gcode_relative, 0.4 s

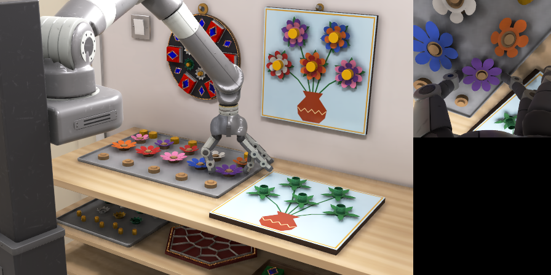R 647 25 831, 2 -2 -100, 66 -75 3, 83, tips 0 -54 176, 30 125 156, 0 52 178, -30 122 159. Base. Camera -680 -1134 1527, 69 65 -32, 69 -72 1

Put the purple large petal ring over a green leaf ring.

G91 G1 X0.0 Y0.0 Z0.0 A0.0 B0.0 C0.0 S72.4
M100 (thumb) 0.0 5.4 0.0
M100 (middle) 0.0 -5.2 0.1
